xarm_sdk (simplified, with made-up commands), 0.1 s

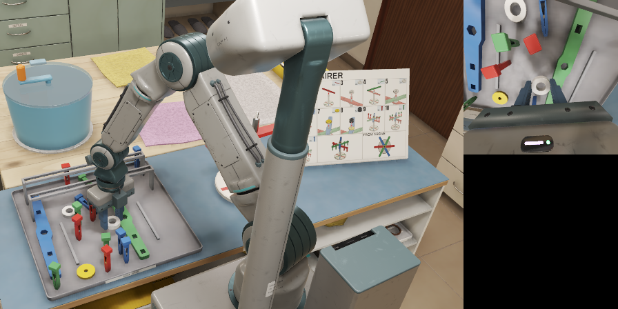R 488 181 881, 1 0 -100, 29 -96 0, 37. Base. Camera -497 534 1901, 65 -46 -60, -51 -85 10
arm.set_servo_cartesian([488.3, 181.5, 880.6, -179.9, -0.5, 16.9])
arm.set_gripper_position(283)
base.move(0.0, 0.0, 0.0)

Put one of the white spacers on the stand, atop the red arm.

arm.set_servo_cartesian([492.4, 137.8, 920.4, -180.0, 0.0, 10.4])
arm.set_gripper_position(211)
